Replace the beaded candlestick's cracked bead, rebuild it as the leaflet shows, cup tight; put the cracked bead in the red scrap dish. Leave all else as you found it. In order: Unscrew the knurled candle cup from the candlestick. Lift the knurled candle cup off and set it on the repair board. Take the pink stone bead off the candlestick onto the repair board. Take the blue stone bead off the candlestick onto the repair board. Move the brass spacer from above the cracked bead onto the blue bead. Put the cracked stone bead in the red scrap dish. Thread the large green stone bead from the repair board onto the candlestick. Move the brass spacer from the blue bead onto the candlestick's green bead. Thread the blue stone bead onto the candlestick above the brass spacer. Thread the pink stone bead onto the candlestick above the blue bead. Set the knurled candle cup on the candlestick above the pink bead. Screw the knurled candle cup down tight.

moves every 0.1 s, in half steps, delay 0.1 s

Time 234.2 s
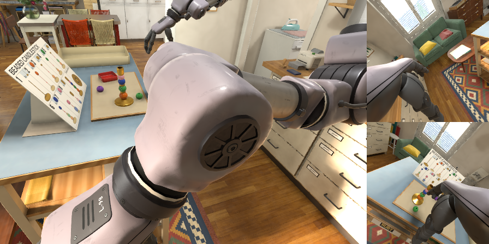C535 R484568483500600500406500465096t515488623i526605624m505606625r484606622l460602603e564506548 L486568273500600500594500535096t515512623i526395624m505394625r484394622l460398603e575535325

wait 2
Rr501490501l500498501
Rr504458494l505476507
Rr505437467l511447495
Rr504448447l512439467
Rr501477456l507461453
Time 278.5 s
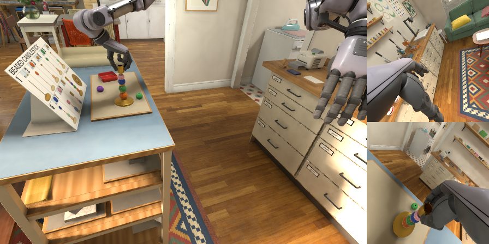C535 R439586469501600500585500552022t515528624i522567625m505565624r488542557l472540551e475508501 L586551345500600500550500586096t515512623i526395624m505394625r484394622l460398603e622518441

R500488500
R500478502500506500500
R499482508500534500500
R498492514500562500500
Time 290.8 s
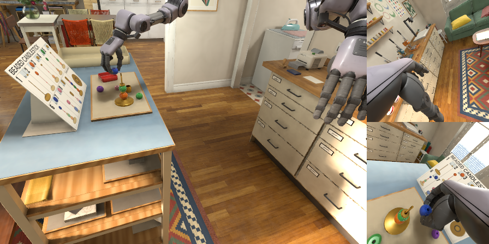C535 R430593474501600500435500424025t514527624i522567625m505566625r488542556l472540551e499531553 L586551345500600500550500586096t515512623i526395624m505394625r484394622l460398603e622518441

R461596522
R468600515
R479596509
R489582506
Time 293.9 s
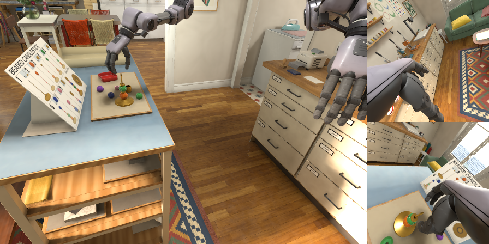C535 R439588469500600500435500424052t515513624i524581625m505580625r489540566l473538559e506532550 L586551345500600500550500586096t515512623i526395624m505394625r484394622l460398603e622518441

R500524500t500507500i499493500m500493500
R502542500t500510500i499490500m500490500
R500558498t500511500i499489500m500489500
R500562500t500510500i499489500m500489500
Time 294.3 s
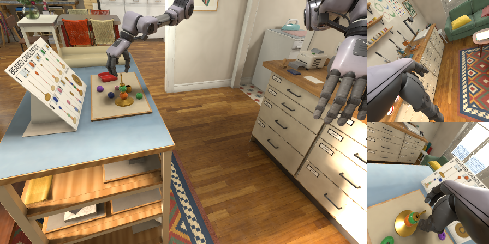C535 R440595469500600500435500424037t515521624i523573625m505572626r489540566l473538559e506532548 L586551345500600500550500586096t515512623i526395624m505394625r484394622l460398603e622518441

R500554500t500510500i499489500m500494500
R502540502t500505500i499495500m500494500
R500524500t500503500i500496500m500496500
R500512500t500500499m500499499
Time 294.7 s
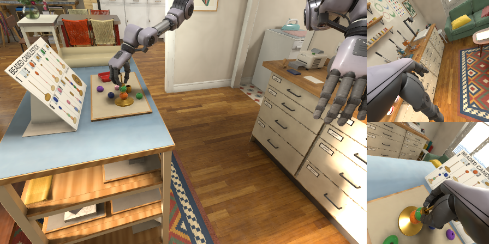C535 R440605469500600500435500424018t515530624i522563626m505563626r489540566l473538559e506532546 L586551345500600500550500586096t515512623i526395624m505394625r484394622l460398603e622518441

Rt501508498i500495499m500498499r500500499l500500499
R502504502t502511497i500494498m500498498r500500497l500500498
Rt502512497i499493498m500497499l500500497
R500500502t502513497i499492498m500496499r500500497
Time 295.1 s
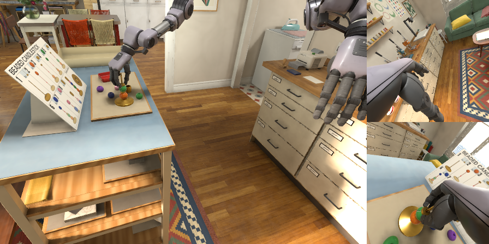C535 R439606469500600500435500424019t514529624i522563626m505562625r489540564l473538558e506532545 L586551345500600500550500586096t515512623i526395624m505394625r484394622l460398603e622518441

R500488502t502514497r500500497l500500498
R500470502t502514496i499491497m500495498l500500498
R500444500t502510497i499492497m500496498r500500497l500500498
R500424500r500501497l500501498
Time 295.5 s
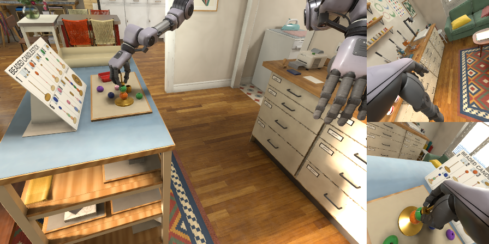C535 R440601469500600500435500424018t515530624i522563626m505562625r489540561l473538555e506532548 L586551345500600500550500586096t515512623i526395624m505394625r484394622l460398603e622518441

R500424500t502511497l500501498
R498434500t501513497i499491498r500501498l500501498
R487464506t501514496i499491497m500495498r500501498l500501498
R473498512t501513497m500496499
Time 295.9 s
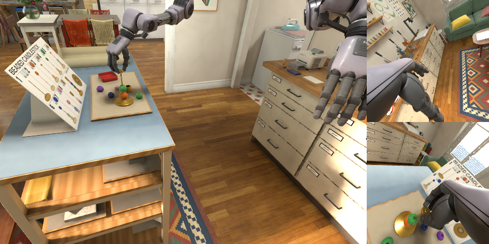C535 R439586469500600499435500424018t515530624i522563626m505562625r488541558l473539552e505532551 L586551345500600500550500586096t515512623i526395624m505394625r484394622l460398603e622518441

R459534520t501510497i499492497m500497499r500501498l500501499
R449562526r500501499l500501499
R448580528t501511497i499492498
R449588526t502513497m500496499
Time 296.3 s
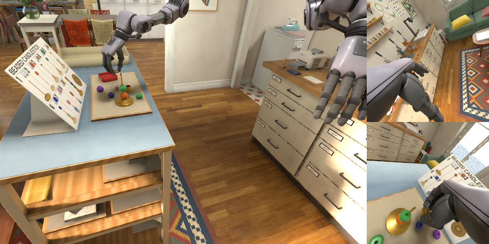C535 R431593473501600500435500424018t515529624i522562625m505562625r488543556l472540551e499531552 L586551345500600500550500586096t515512623i526395624m505394625r484394622l460398603e622518441

R457588521t502514496i499491497m500495498
R466584517t502515496i499490497
R479568511
R493540505
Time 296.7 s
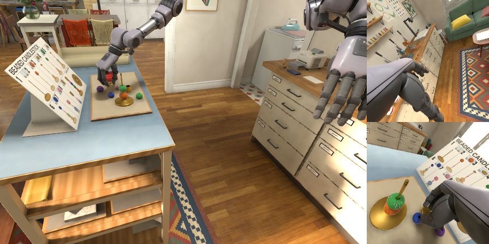C535 R421614479501600500435500424017t515530624i522563626m505562625r488543556l472540551e490529544 L586551345500600500550500586096t515512623i526395624m505394625r484394622l460398603e622518441

R498520502
R500508500t501512497i499491498m500496499
Rt501510498i499492498m500497499
hold
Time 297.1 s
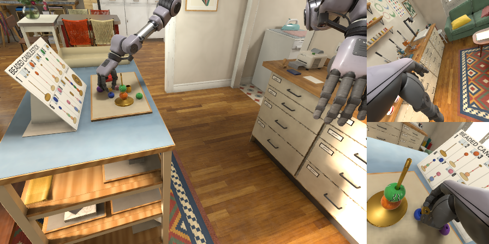C535 R420618479500600500435500424018t515530624i522563626m505562625r488543556l472540551e490529542 L586551345500600500550500586096t515512623i526395624m505394625r484394622l460398603e622518441

R500500500t501510497
R502508500
R502516498
R501518496
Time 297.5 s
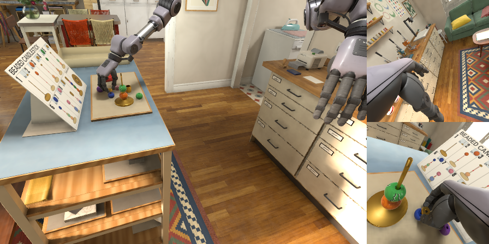C535 R421619479500600500435500424018t515529624i522563626m505562625r488543556l472540551e489529540 L586551345500600500550500586096t515512623i526395624m505394625r484394622l460398603e622518441

R500514498
hold
hold
R500504502t501512497
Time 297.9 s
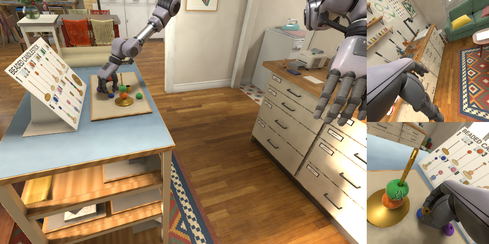C535 R421622478500600500435500424018t515529624i522562626m505562625r488543556l472540551e489528538 L586551345500600500550500586096t515512623i526395624m505394625r484394622l460398603e622518441

Rt501514497i499491497m500496499
Rt502515496i499490497
Rt501512497i499493498m500497499
R500502502t500504499i500498499m500499499
R500500502t500499500i500501500m500501500
hold
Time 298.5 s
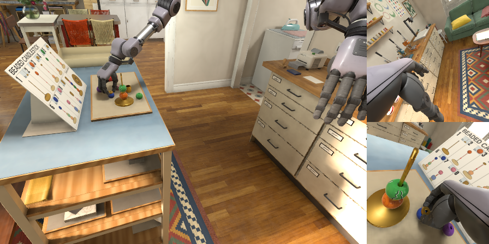C535 R421621478500600500435500424019t515529624i522563626m505562625r488543556l472540551e489528538 L586551345500600500550500586096t515512623i526395624m505394625r484394622l460398603e622518441

R500498500t500499500i500501500m500501500
R500484500t500499500i500501500m500501500
R502468500t500497500i500503500m500504500
R513446494t500494500i501508500m500507500r500499503l500499502
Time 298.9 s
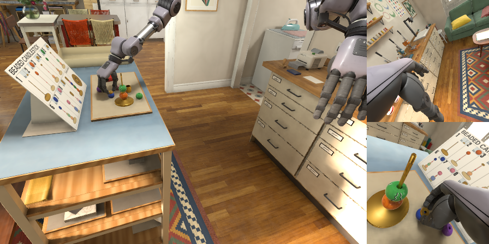C535 R421618478500600500435500424023t515527624i522565626m505564625r488543556l472540551e490529542 L586551345500600500550500586096t515512623i526395624m505394625r484394622l460398603e622518441

R528426486t500491500i501510500m500510500r500499505l500499504
R543416479t500489500i501511500m500511500r500499505l500499505
R553410474t500489500i501510500m500511500r500499506l500499505
R558414471t500489500i501510499m500511500r500499505l500499504
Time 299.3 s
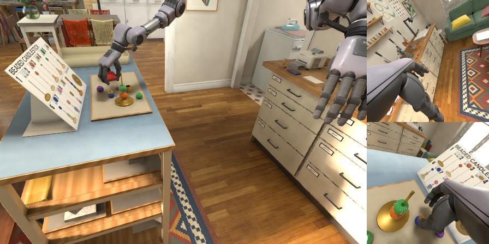C535 R428603475500600500435500424044t515517625i523576626m505575625r488542561l473539555e495531549 L586551345500600500550500586096t515512623i526395624m505394625r484394622l460398603e622517441

R556424471t500492500i501508499m500509500r500499504l500499503
R545446477t501496500l500499502
R530472485i500502500
R515488492r500500501
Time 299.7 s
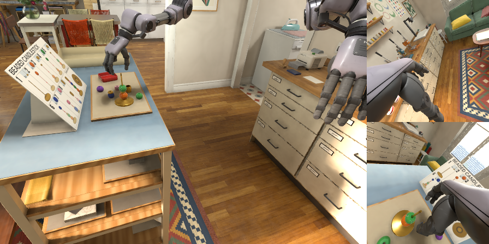C535 R439588470500600500435500424063t515508625i524585625m505586625r489540565l473537559e506532551 L586551345500600500550500586096t515512623i526395624m505394625r484394622l460398603e622518441

hold
hold
hold
R502514498t500503500i500496500m500496500
R502530498t500507500i499493500m500493500
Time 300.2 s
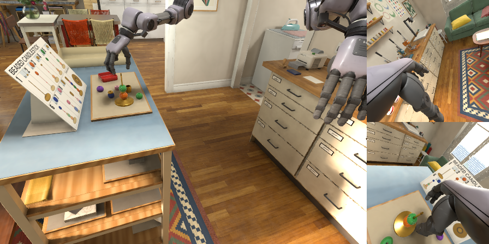C535 R439588469500600500435500424063t515508625i524585625m505586625r489540566l473537559e506532550 L586551345500600500550500586096t515512623i526395624m505394625r484394622l460398603e622518441

R500552500t500510500i499490500m500490500
R500568500t500511500i499489500m500489500
R500572500t500510500i499489500m500489500
R500566500t500510500i499490500m500490500
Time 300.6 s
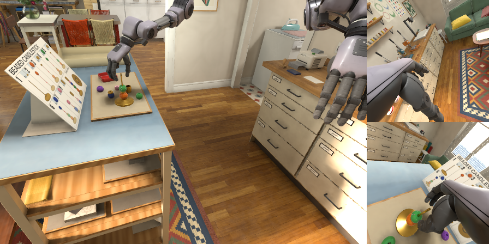C535 R439598469500600500435500424044t515517625i523575625m505576625r489540566l473537559e506532548 L586551345500600500550500586096t515512623i526395624m505394625r484394622l460398603e622518441

R500550500t500508500i500495500m500495500
R502530502t500504500i500497500m500496500
R502514502t500501499m500499499
Rt501507498i500495499m500496499r500500499l500500499
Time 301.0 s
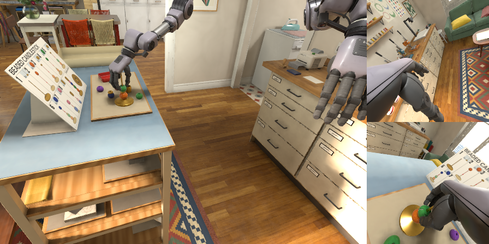C535 R439609469500600500435500424028t515524625i522568626m505567626r489540566l473537559e505532544 L586551345500600500550500586096t515512623i526395624m505394625r484394622l460398603e622518441

Rt501511497i499494498m500496498r500500497l500500498
Rt501512497i499493498m500495498l500500497
R502500502t501513497r500500497
R500488502t502514497i499492498m500494498r500500497l500500498
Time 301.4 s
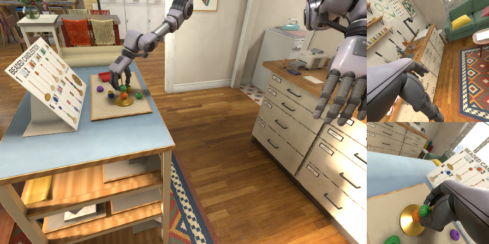C535 R439610469500600500435500424027t515525624i522568625m505566625r489540563l473537557e505532544 L586551345500600500550500586096t515512623i526395624m505394625r484394622l460398603e622518441

R500470500t502513498m500495499l500500498
R500444500t502510498i499493499m500496499r500500497l500500498
R500422500t501510498l500500498
R500412500r500501497l500501498
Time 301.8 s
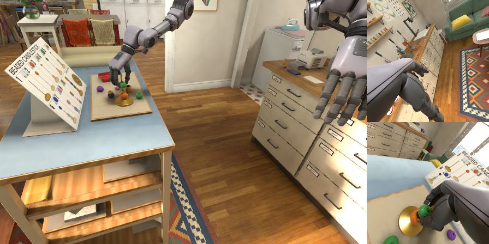C535 R440601469500600500435500424027t515525624i522568626m505567625r489541560l473537554e506532548 L586551345500600500550500586096t515512623i526395624m505394625r484394622l460398603e622518441

R500416500t501512497i499492498m500495498r500501497l500501498
R498430502t502513497m500494498
R495452507t502515496i499491497r500501498l500501499
R483484525m500494498l500501499
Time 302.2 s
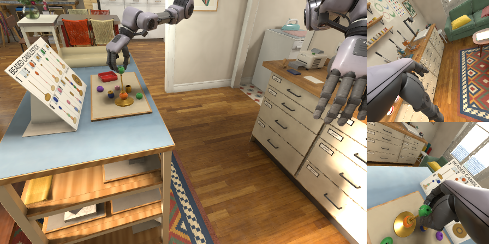C535 R439584470500600500435500424027t515525624i522567626m505566625r488542557l473538552e506532552 L586551345500600500550500586096t515512623i526395624m505394625r484394622l460398603e622518441

R471514547r500501499
R458532569l500501499
R451540578t501512497i499492498m500495498
R448546585t501510498i499493499m500496499
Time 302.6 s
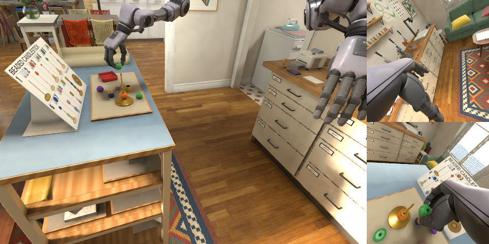C535 R432588481500600500435500424027t515525624i522567625m505566625r488543556l472540551e497529564 L586551345500600500550500586096t515512623i526395624m505394625r484394622l460398603e622518441

R450546582t501511498
R450546584t501512497i499492498m500495499
R448546585t502514496m500494498
R448546583t502515496i499491497
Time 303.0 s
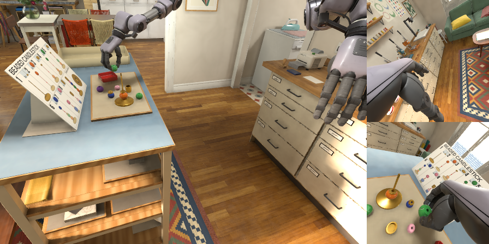C535 R421598500501600500435500424027t515525624i522567626m505566625r488543556l472540551e488523575 L586551345500600500550500586096t515512623i526395624m505394625r484394622l460398603e622518441

R450546584
R450544584
R448544585
R449540578
